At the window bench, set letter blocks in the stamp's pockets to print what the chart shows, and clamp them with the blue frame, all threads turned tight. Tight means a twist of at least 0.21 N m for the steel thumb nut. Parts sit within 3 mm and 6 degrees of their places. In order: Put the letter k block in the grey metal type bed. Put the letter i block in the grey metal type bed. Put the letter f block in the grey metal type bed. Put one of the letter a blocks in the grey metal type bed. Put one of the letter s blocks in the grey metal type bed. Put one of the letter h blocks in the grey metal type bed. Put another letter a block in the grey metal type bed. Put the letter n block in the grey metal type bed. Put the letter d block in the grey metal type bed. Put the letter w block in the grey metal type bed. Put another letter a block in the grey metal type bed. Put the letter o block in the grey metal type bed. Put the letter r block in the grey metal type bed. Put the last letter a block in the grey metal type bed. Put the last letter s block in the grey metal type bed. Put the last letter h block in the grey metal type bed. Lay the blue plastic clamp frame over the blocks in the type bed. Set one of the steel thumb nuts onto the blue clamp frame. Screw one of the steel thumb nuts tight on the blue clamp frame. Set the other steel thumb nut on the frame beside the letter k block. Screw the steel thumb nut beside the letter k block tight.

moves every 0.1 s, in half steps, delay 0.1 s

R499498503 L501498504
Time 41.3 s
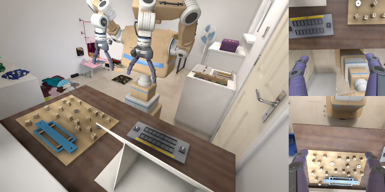C532 R443573449500600500586500450126t500426646i500574647e426495502 L502565402500600500414500550126t500575646i500426647e550492434

R499492503e497504492 L501492504
R502478503e493502486 L502478503e494484502
R502460503e490494482 L501460502e493466505
R501448504e496482483 L499448503e491456508
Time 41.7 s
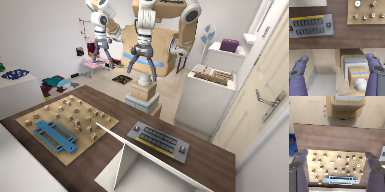C532 R444569449500600500586500450126t500426646i500574647e425494501 L502561402500600500413500550126t500575646i500426647e550488434

R501444504e503468491 L501442504e490452510
R501448504e508462494 L502446503e491456508
R501454502e508460497 L501452502e492458506
R501470502e501468494 L499470503e495464496
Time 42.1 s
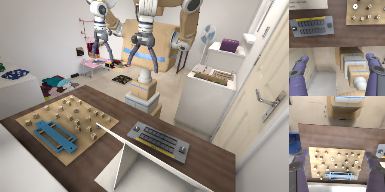C532 R444559449500600500586500450126t500426646i500574647e425489500 L502551402500600500413500550126t500575646i500426647e549480436

hold
R499496503
hold
hold
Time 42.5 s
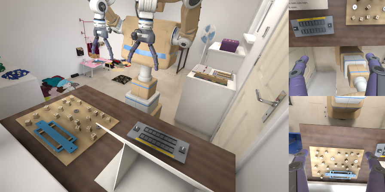C532 R443557449500600500586500450126t500426646i500574647e425484499 L502549402500600500414500550126t500575646i500426647e549476436

L502496503
hold
B501500505
B502500514
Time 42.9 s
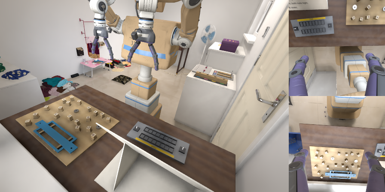C532 R444557448500600500587500450126t500426646i500574647e425484499 L503549402500600500413500550126t500575646i500426647e550476436

B504500523
B505499532
B507499541
B508499550
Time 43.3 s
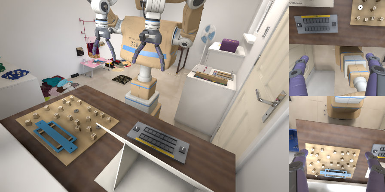C532 R448557442500600500590500456126t500426646i500574647e426484493 L510549400500600500410500544126t500575646i500426647e554476437

B509500558
B510500564
B512500570
B513499576
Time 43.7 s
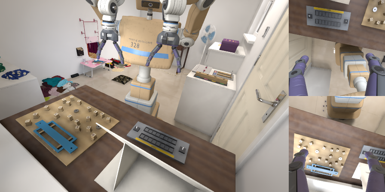C532 R463557427500600500597500475126t500426646i500574647e432484471 L532549398500600500403500525126t500575646i500426647e569476443

B513499579
B513499582
B514500584
B514500587
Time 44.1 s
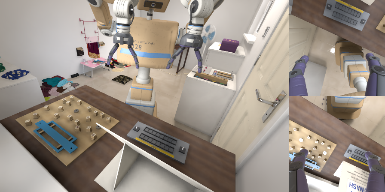C532 R484557413500600500600500498126t500426646i500574647e443484448 L558549401500600500400500502126t500575646i500426647e583476453

B514500587
B514499586
B514499581
B513499580
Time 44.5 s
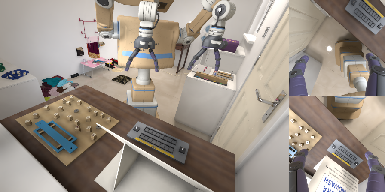C532 R509557404500600500597500523126t500426646i500574647e461484428 L584549410500600500403500477126t500575646i500426647e595476467

B512500573
B511500570
B510500564
B509499557
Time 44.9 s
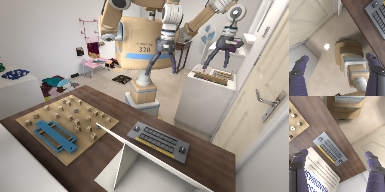C532 R528557401500600500592500539126t500426646i500574647e474484418 L600549421500600500408500460126t500575646i500426647e601475477

B508499549
B507499539
B505500531
B503500521
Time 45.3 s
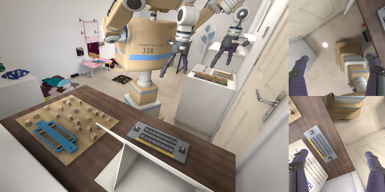C532 R543557402500600500586500551126t500426646i500574647e488484410 L611549431500600500414500448126t500575646i500426647e605476487

B502500511
hold
hold
hold
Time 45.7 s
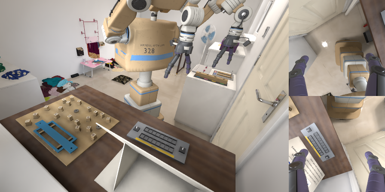C532 R546557402500600500584500554126t500426646i500574647e492484409 L614549433500600500416500446126t500575646i500426647e606476490

hold
hold
R487508499500498500500t500512500i500488500 L494498509
R472518495e474498484 L488498518
R450536490500494500500t500510499i500490499e452492475 L476496533
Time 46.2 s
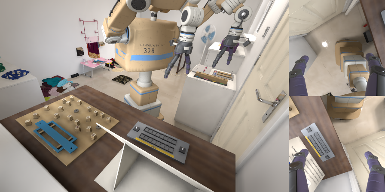C532 R545557402500600500584500554125t500429647i500570647e491485408 L614549433500600500416500446126t500575646i500426647e606475491

R429550488500492500500t500507499i500490499e434494467 L468496546
R411566486500490500500t500506500i500489500e424512452 L460498559
R401574483502490499500t500506500i500488500e420528446 L456498564
R390578481502488499500t500506500i500488500 L454498568
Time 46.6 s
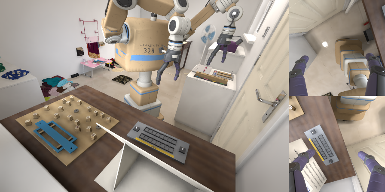C532 R530570399500600500581500559094t500443646i500553647e474486398 L607549443501600499416500446126t500575646i500426647e613473501

R386572481500488500500t500507500i500488500 L456498566
R379558483500486500500t500508500i500488500 L458498563
R377544482500486500500t500508500i500488500 L465498555
R369530482499486503500t500508500i500488500 L474498540
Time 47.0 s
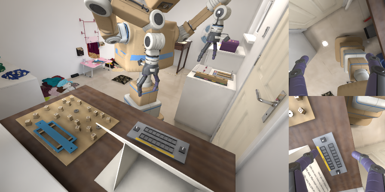C532 R506584395501600500575499567070t500452646i500539647e452494391 L599549456501600499416500446126t500575646i500426647e617472510

R368520484499486503500t500508500i500494500 L482498524
R367510486499486503500t500509500i500495500 L492498513
R368510488498486501500t500512500i500496500
R380522490498486501500t500505500i500499500
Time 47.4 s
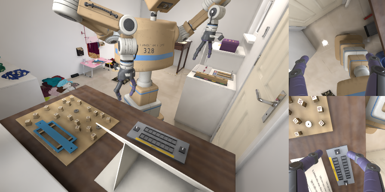C532 R479588392501600500568499574050t500463646i500530647e424503395 L596549460500600500416500446126t500575646i500426647e618472512

R392542491499488503500t500507499i500486497
R409568494499490503500t500505500i500499500
R418586497499490503500t500509498i500488497
R418586497499490503500t500501500i500505501
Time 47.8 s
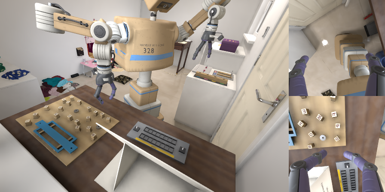C532 R460597390501600500562499579035t500471646i500522645e410515401 L596549460500600500416500446126t500575646i500426647e618472512

R416574497498492504500t500499501
R428546498497494502500
R448520499498494501500
R461504500498496501500e478516527
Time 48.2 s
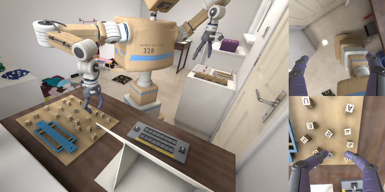C532 R444613390501600501557499582037t500472646i500526646e398529411 L596549460500600500416500446126t500575646i500426647e618472512

R462502501499496503500e482496524 Le501500494
R461502500e483494521
R461504500498496501500e482496524
R450502500498494501500e477498537
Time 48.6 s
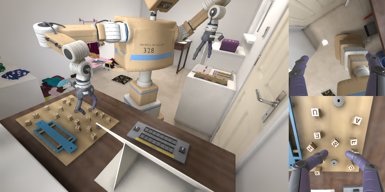C532 R435614390500600501554499584038t500472646i500527646e393531419 L596549460500600500416500446126t500575646i500426647e618472511

R413500504498490501500e467490559
R381500506500488500500e466474574 Le501502497
R367502508500486500500e471460571
R374504506498486501500e485458549
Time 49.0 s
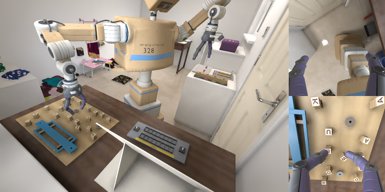C532 R415615390501600501548499588038t500472646i500527646e387526432 L596549460500600500416500446126t500575646i500426647e619473511

R388510506497486502500e490466536 L501498502
R414514505497490502500e497484517
R441514506498492501500e498496508
R467512505
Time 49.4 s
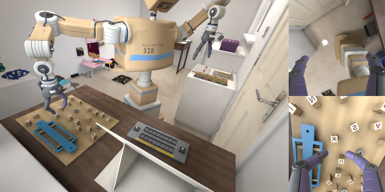C532 R394618391501600500540500592038t500472646i500527646e386522437 L596549460500600500416500446126t500575646i500426647e618473511

R485506506
hold
hold
hold
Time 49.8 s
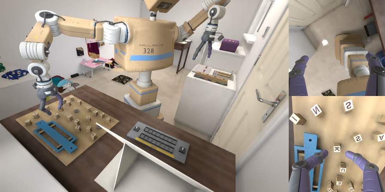C532 R391619392500600500539500592038t500472646i500527646e386522438 L596549460500600500416500446126t500575646i500426647e618473511

R501496502
hold
L502496506
hold
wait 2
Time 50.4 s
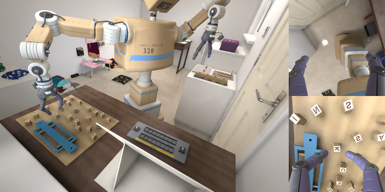C532 R391619392500600500539500592038t500472646i500527646e386522438 L596549461500600500416500446126t500575646i500426647e618473512

R501510502500496500500 L499498503
R499524503500492500500
R501532504
R501532504
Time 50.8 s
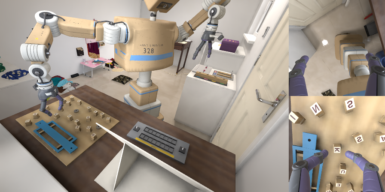C532 R391623392500600500536500593038t500472646i500527646e386523436 L596549461500600500416500446126t500575646i500426647e618473512

R499522503
R499510503
R501502502
hold
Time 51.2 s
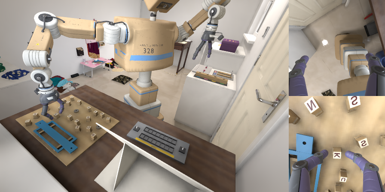C532 R391628392500600500536500593038t500472646i500527646e386524434 L596549461500600500416500446126t500575646i500426647e618473512

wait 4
R502494503
hold
hold
hold
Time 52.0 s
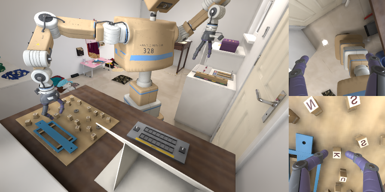C532 R391627392500600500536500593038t500472646i500527646e386523434 L596549461500600500416500446126t500575646i500426647e618473512

Rt500506500i500495500
hold
Rt500506500
Rt500506500i500495500
Rt500506500
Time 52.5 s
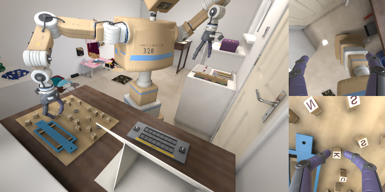C532 R391627392500600500536500593027t500479646i500522646e386523434 L596549461500600500416500446126t500575646i500426647e618473512

Rt500506500i500495500
Rt500506500i500495500
Rt500506500i500495500
Rt500506498i500493498
